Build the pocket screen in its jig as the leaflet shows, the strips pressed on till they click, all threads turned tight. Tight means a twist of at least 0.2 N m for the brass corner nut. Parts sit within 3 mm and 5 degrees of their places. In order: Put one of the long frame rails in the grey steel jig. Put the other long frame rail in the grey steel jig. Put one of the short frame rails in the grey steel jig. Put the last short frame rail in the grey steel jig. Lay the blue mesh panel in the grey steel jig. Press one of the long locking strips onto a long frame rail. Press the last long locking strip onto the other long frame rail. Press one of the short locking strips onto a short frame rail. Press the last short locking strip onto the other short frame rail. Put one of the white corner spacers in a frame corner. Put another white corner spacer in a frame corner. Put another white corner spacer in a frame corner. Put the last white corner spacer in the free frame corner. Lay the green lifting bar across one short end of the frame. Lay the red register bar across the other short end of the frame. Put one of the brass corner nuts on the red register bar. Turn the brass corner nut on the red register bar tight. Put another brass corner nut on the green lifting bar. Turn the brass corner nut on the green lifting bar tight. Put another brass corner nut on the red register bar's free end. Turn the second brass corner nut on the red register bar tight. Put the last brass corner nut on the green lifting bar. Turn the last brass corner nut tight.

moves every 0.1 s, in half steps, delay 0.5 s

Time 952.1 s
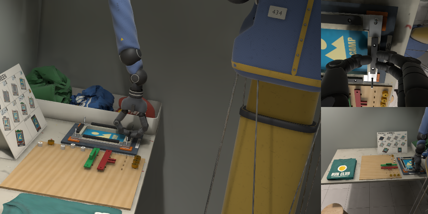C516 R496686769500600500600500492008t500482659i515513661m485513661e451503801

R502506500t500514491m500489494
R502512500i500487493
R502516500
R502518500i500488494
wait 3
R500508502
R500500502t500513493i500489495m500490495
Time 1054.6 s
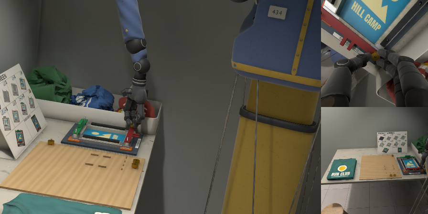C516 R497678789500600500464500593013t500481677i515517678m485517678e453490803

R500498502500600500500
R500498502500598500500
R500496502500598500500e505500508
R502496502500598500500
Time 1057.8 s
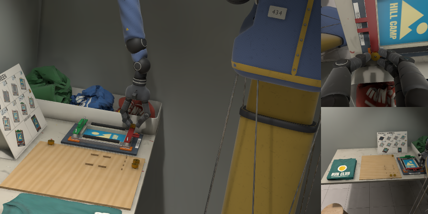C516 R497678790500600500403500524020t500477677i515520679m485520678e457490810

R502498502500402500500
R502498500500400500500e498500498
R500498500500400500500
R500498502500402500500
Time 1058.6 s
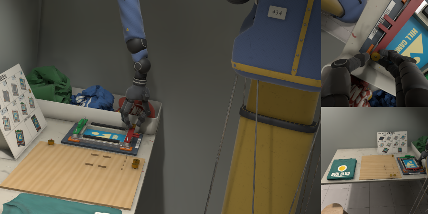C516 R497678790500600500421500439025t500475677i515523679m485522678e456490809

R500498500500402502500
R500498500500402502500
R500498498500402500500
R500498498500402500500
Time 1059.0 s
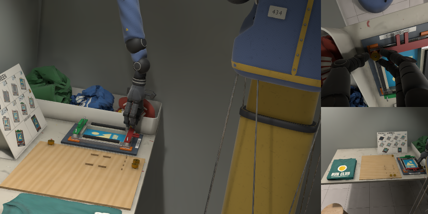C516 R497678791500600500479500402025t500475677i515523679m485522678e456490808

R500498498500402500500e500502500
R502498500500400500500
R502498498500400500500
R502498498500402502500
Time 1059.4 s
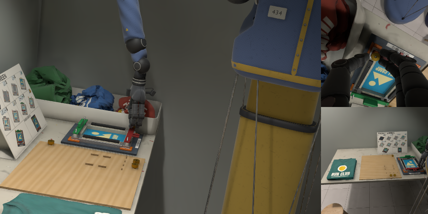C516 R497678790500600500548500412025t500475677i515523679m485522678e455490807

R502498496500402502500
R502498498500402500500
R502498498500402500500
R502496498500402500500e500500500
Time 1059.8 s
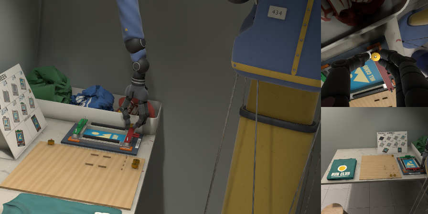C516 R496678790500600500594500465025t500475677i515523679m485523678e455490806

R504496500500400500500
R504498498500402500500
R506500500500402500500
R504498498500402500500
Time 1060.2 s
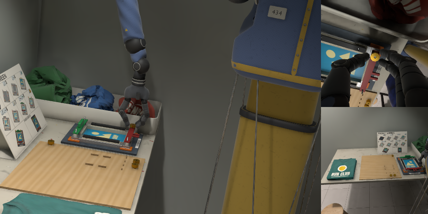C516 R496678790500600500594500534025t500475677i515523679m485523678e454490805

R502498498500402500500
R504498500500402500500e500502502
R504498500498402500500
R504498500498402500500t500506500i500493500m500494500
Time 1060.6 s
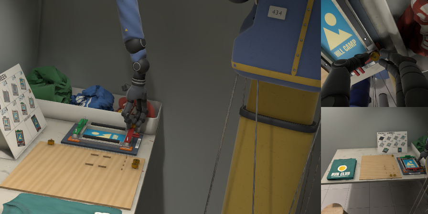C516 R497678789500600500549500587025t500475677i515523679m485523678e453490804

R504498504500400500500
R504498502500408502500t500506500m500494500
R504498500500440502500t500501499i500498499m500494499
R502498500t500506498i500494498
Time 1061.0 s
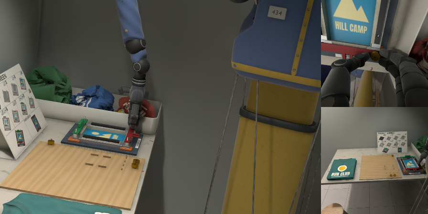C516 R497678789500600500480500598025t500475677i515523679m485523678e453491804

Rt500516494i500486495m500489496
Rt500520491i500483493m500486494
R502496500500508500500t500520491
R502496500500540500500t500520491i500484494m500486494
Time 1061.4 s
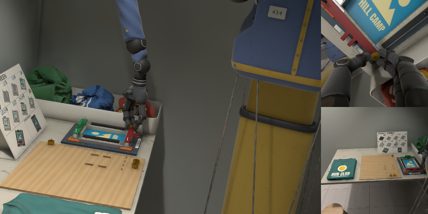C516 R497678789500600500428500569016t500479677i515519679m485517679e453491802

R500496500500576500500t500521491i500484494m500485494
R500496500500596500500i500483493e505498510
R500496500500602500500t500524489i500481492m500483493
R500496500500602500500t500526487i500479491m500481491
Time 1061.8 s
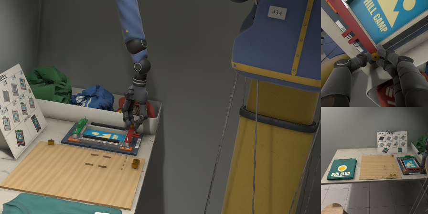C516 R497678789500600500428500569012t500481676i515516678m485516678e453491802

R500496500500602500500
R500496500500600500500t500526488
R500496502500600500500m500481492
R500496502500602500500
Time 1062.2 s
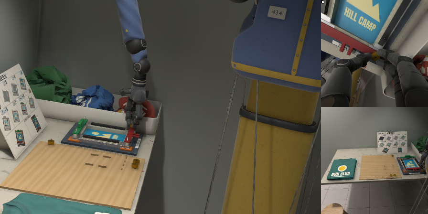C516 R497678789500600500481500598012t500481676i515516678m485516678e453491804

R500496502500602500500e505498510
R502496502500600500500
R502496502500600502500
R502496502500600502500
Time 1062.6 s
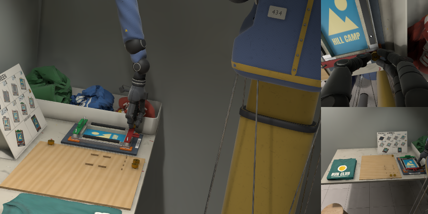C516 R497678789500600500551500586012t500481676i515516678m485515678e453491804

R502496502500600500500
R502496502500600500500
R504496504500602500500e505500510
R504496504500602500500
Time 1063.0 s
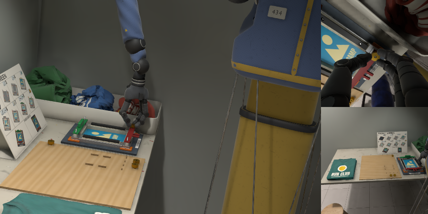C516 R496678790500600500596500530012t500481676i515516678m485515678e454490805

R504496502500600500500
R504494502500600500500
R506494502500602500500
R506496502500602500500
